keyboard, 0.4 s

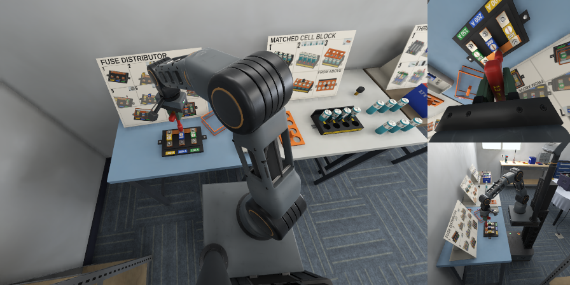R -150 501 420, 0 100 0, -96 0 30, 20. Base. Head -4 60. Camera 649, 0 87 50, 100 0 0

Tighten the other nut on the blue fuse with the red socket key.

> f2 q10 x20
